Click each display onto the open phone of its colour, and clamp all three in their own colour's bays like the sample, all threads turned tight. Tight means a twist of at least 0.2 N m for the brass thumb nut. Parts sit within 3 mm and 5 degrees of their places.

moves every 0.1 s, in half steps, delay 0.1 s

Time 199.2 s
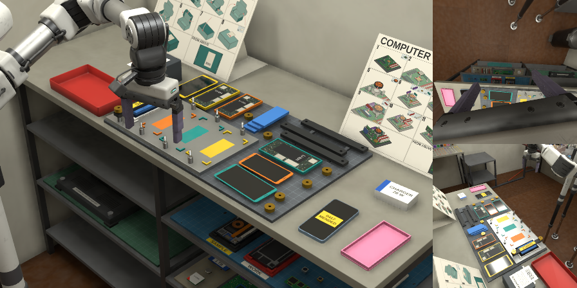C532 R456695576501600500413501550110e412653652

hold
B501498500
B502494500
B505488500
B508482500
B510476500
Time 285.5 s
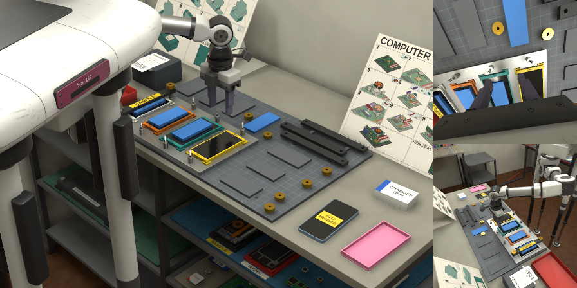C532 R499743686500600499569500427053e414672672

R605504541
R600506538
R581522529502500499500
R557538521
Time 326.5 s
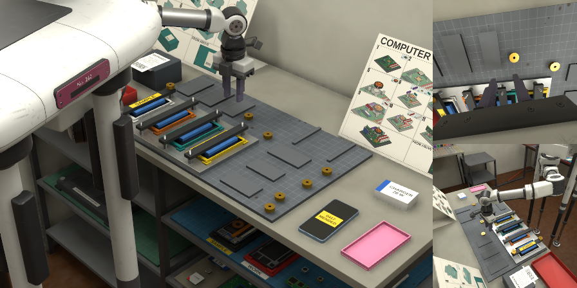C532 R505743700501600501577500436034e420671672

R534538502502496500500
R516538502
R504532501500498498500
R500522500
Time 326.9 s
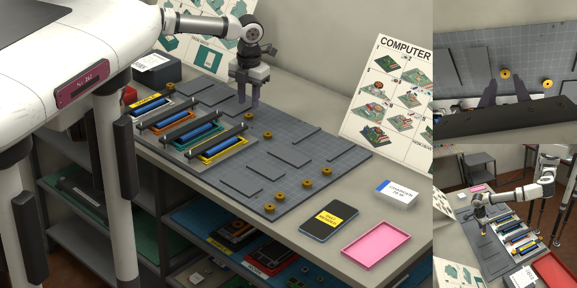C532 R513750700500600501579501438034e429675673

R498510500
hold
R500500500
hold
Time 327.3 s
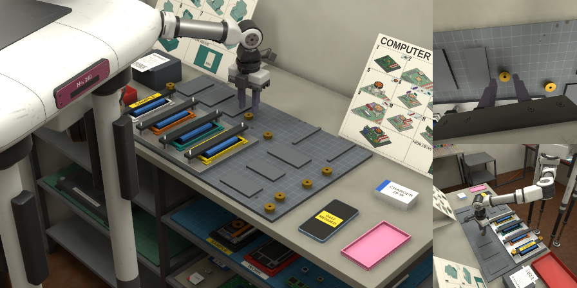C532 R513753700501600501579500438034e428677673

hold
R500512500500500502500
R500522500
R500526500
R500520500
R500514500
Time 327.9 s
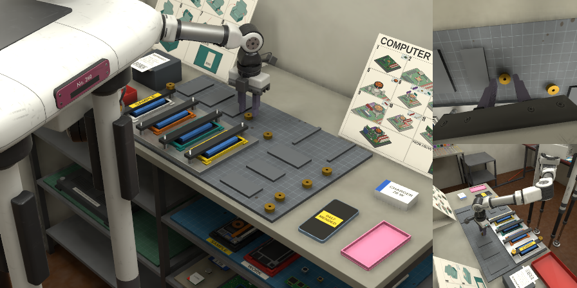C532 R514756700500600501579500438034e429679673

R500512500
hold
hold
hold
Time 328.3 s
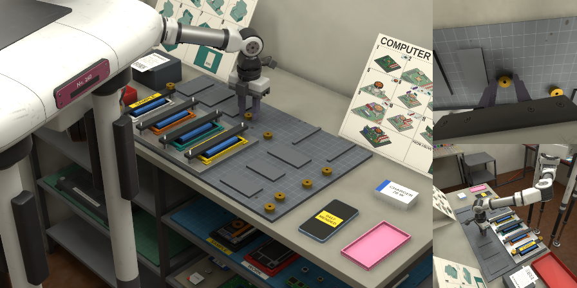C532 R514759700501600501579500438034e430680673

R500500500500500502493
hold
hold
hold
R500500500500500498493
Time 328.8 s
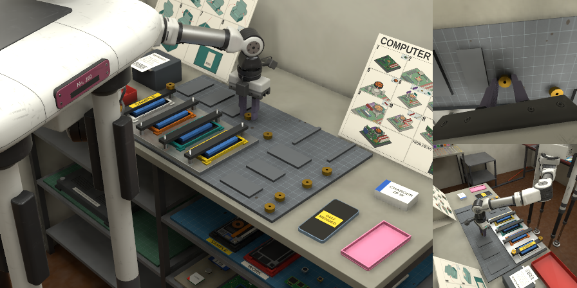C532 R513759700500600501579501438027e430680673

hold
R500500500500500500493
hold
R500500500500500500493
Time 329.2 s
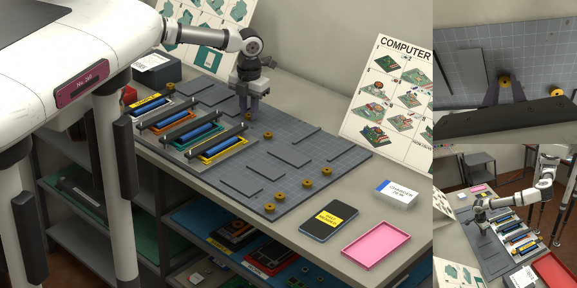C532 R513759700500600501579500438024e430680673

hold
hold
R500488500
R500472500
R500450500
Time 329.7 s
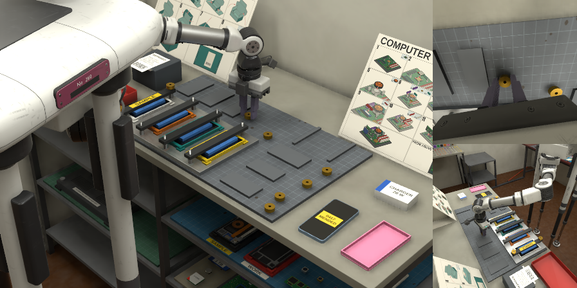C532 R514757700500600501579500438024e430679673

R496436499
R477428495500496500500
R454434487498492500500
R435458481498490501500
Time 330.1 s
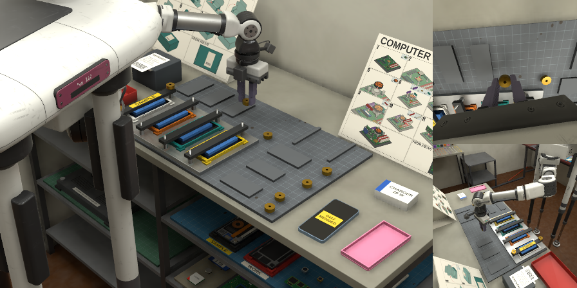C532 R509743699501600501580500441024e424671672

R427484477500490502500e428486493
R431500478500488502500e430492492
R441504482500490500500
R454510487500492500500
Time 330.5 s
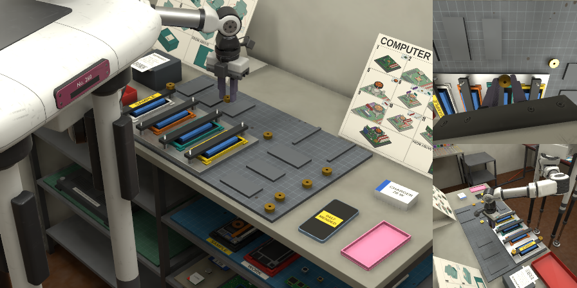C532 R497741695500600501584501446024e413669671

R465516490500494500500
R481518494
R493516496498498500500
hold
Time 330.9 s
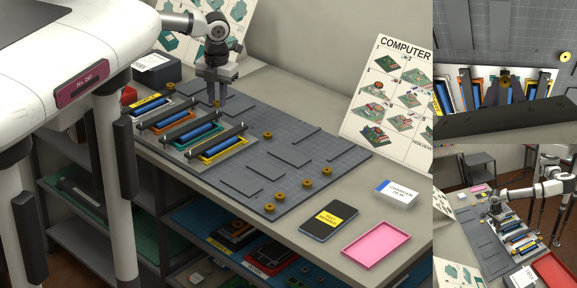C532 R491745693500600501586500449024e405669670

hold
hold
R500504500
R500508502502498500500
R500510500
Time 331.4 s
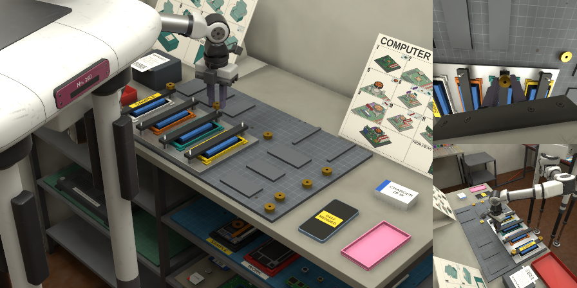C532 R491746693500600501586500450024e406669670

R500510500
R500510500
R500508500
R500504500
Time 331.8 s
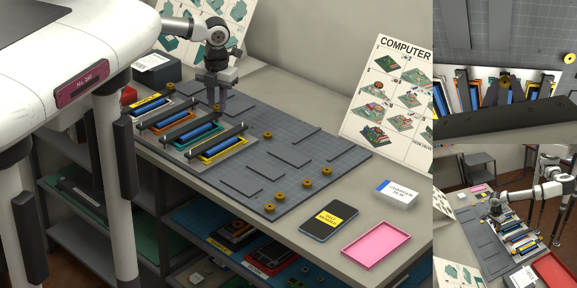C532 R491748693500600501587501450024e406670670

hold
hold
R500502500500542500490
R500502500500584500500
R500502500500608500500
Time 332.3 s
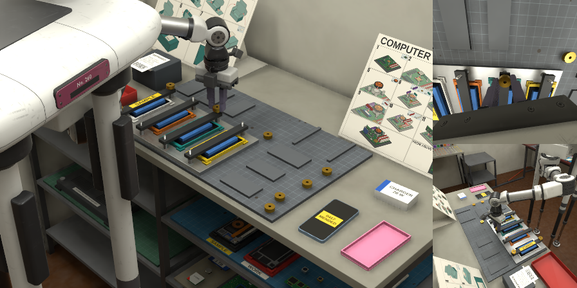C532 R491748693500600501582501442023e406670670

R500502500500610500500
R500502500500610502500
R500502500500610502500
R500502502500610500500
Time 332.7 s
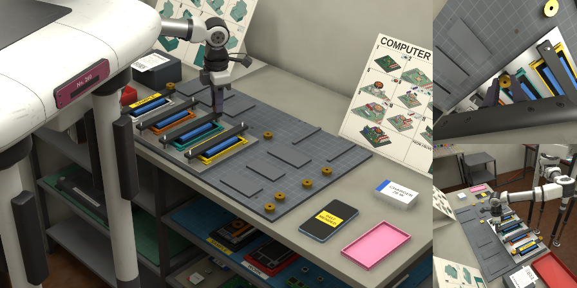C532 R491748693500600501520501402023e405673671

R500502502500610500500
R500502502500610500500
R500502502502610500500
R500502502502610500500
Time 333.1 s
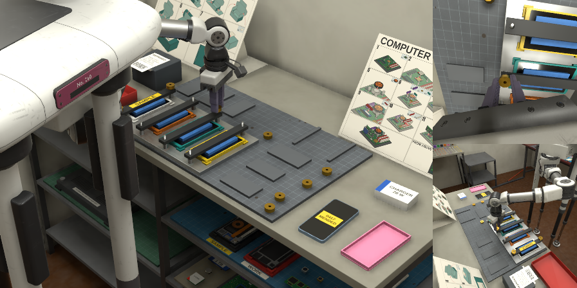C532 R491748693500600501446501416023e404675671

R500502502500610502500
R500502502500610502500
R500502502502610500500
R501502502502608500500
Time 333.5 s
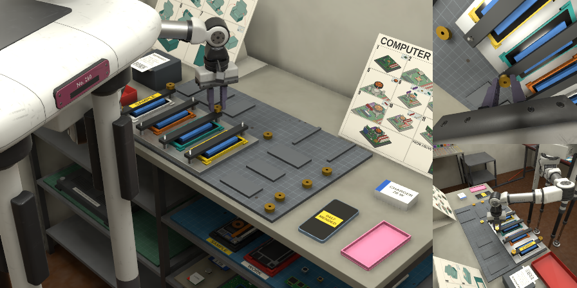C532 R491748693500600501403500476023e404677671

R501502502500608500500
R501502502500610500500
R501502502502610500500
R501502502502610500500
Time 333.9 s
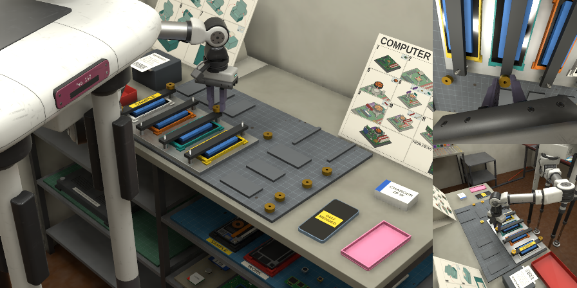C532 R491748693500600501413500550023e404679671

R501502502502604500510
R501502502500568502509
R501502502500528500500
hold
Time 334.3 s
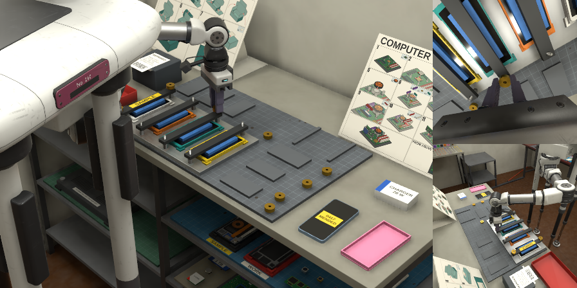C532 R491748693500600501462499593027e404680671

R500500500502492500500
R500500498502454500500
R500500498500410500500
R500500500500384500500
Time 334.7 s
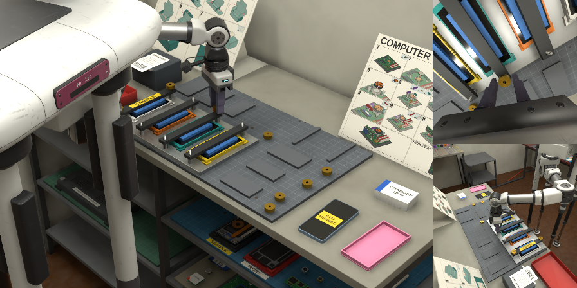C532 R491748693500600502454499589032e404680671

R500500502500380500500
R500500500500380498500
R500500500500380498500
R500500500500380498500
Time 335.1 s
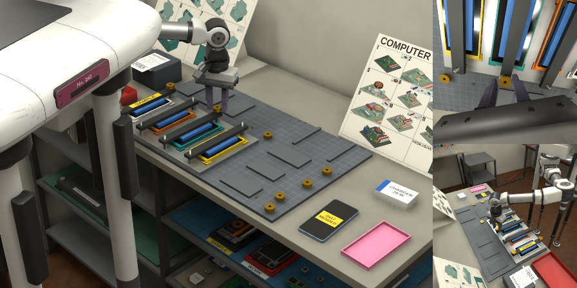C532 R491748693500600502401500517032e404678671

R500500500500380500500e502500500
R498500500500380500500
R500500500500380498500
R500500500500380498500
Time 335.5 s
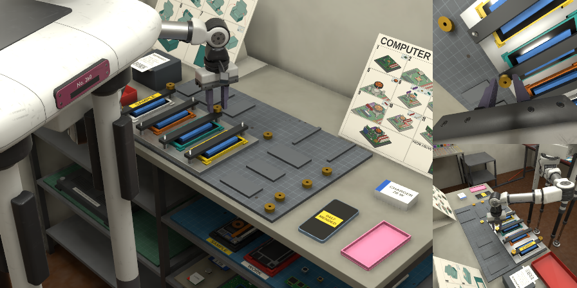C532 R491748693500600502421501439032e404677671

R500500500499378498500
R500500500498378500500
R500500502500380500500
R500500500500380500500
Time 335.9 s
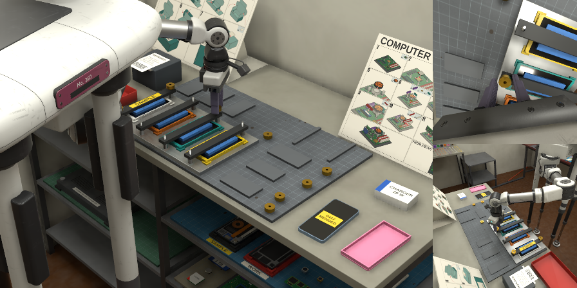C532 R491748693500600501494501400032e405674671

R500500500500380498500
R500500500500380498500
R500500500500380500500
R500500500500380500500
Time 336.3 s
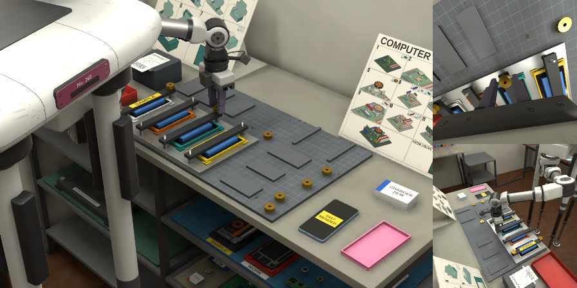C532 R491748693501600501562501421032e405672670

R500500500500380500500
R500500500500380500500
R500498500500380500500
R500500500500380498500
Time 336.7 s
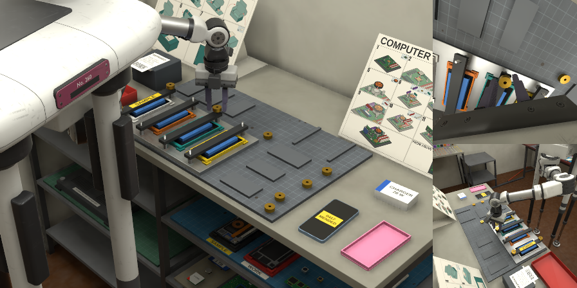C532 R491748693500600501600500493032e406668670

R500500500500380498500
R500500500500380500500
R500500498500378500500
R500500500500378500500
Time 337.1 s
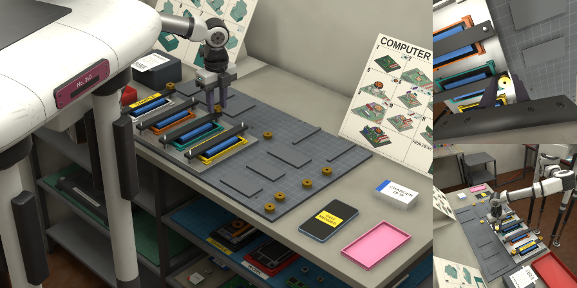C532 R491748693500600501572499569032e408664669

R498500500500388500500e505482495
R500500502500426500500
R500500500
hold
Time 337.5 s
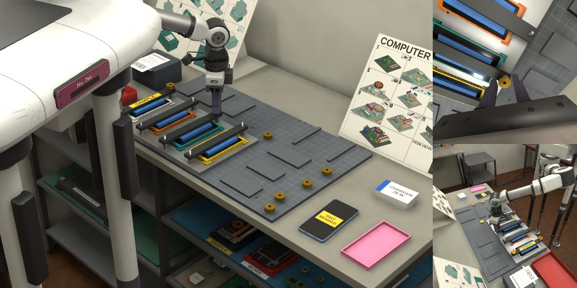C532 R491748693500600501508499600032e409660668

R500500500500500500481
hold
hold
hold
hold
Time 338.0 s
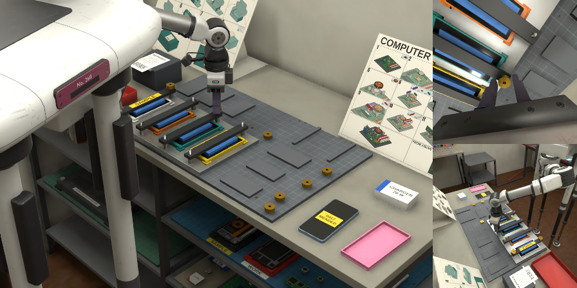C532 R491748693500600501505499600025e409660668

hold
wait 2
R500500500500546500500
R500500500500594500500
R500500500500618500500
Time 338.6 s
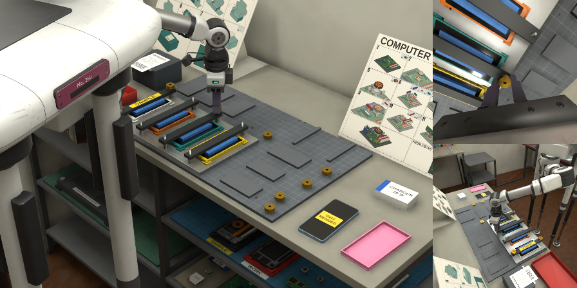C532 R491748693500600501515499599024e409661668

R500500500500620500500
R500500500500620500500
R500500500500620500500
R500500500500620500500
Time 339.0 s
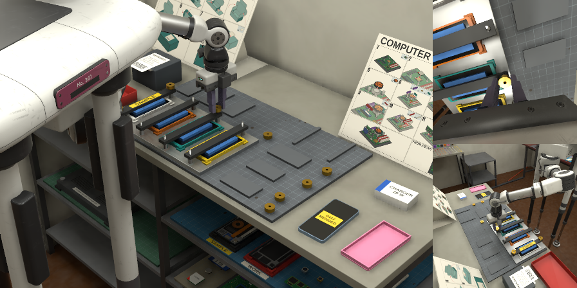C532 R491748693500600501583499556024e407665669

R500500500500620502500
R500500500500620502500
R500500500500620500500
R500500500500620500500
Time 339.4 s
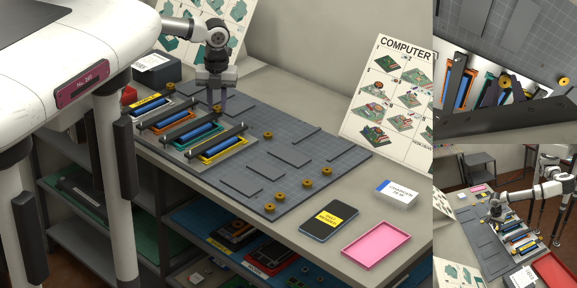C532 R491748693500600501597500476024e406669670

R500500500502620500500
R500500500502620500500
R498500500501620502500
R498500500500620502500
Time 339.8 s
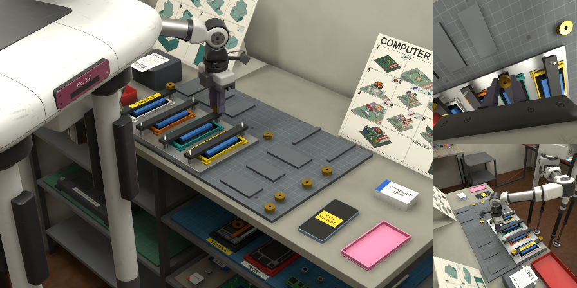C532 R491748693501600501548501412024e405672670

R498500500500620502500
R500500500500620502500
R500500500500620502500
R500500502502620500500
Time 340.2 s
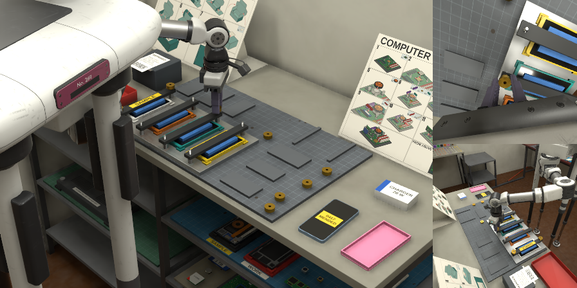C532 R491748693500600501467501406024e405675671

R500500502500620500500
R500500502500618502500
R500500502502618500500
R500500502502620500500
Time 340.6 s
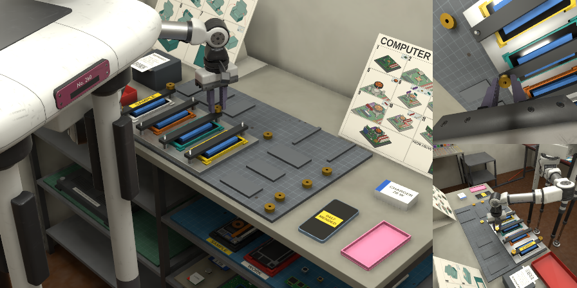C532 R491749693500600501405501470024e404678671

R500500502500620502500
R500500502500620502500
R500500502502620500500
R500500502502620500500
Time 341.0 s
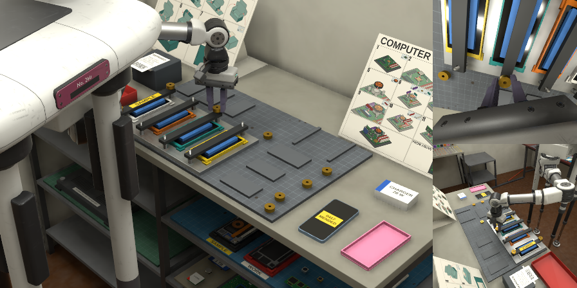C532 R491749693500600501409500541024e404679671

R500500502502612500510
R501500502501574502508
hold
R502500500500506500500
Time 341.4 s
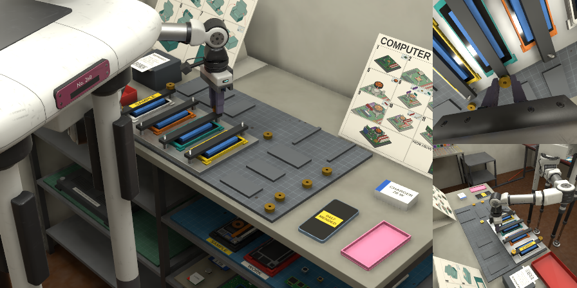C532 R491749693500600501459499591024e403680671

R500500500
hold
R500500500502492500500
R500500498502452500500
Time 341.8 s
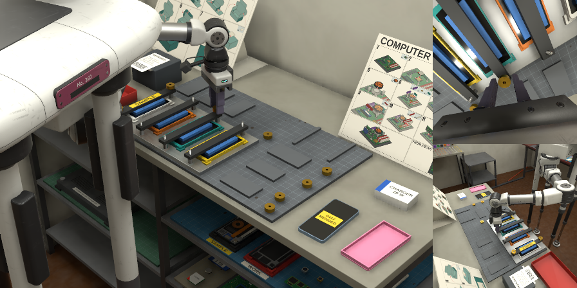C532 R491749693500600501462499592032e403680671

R500500498500410500500
R500500500500386500500
R500500502500380500500
R500500500500380498500e500498500
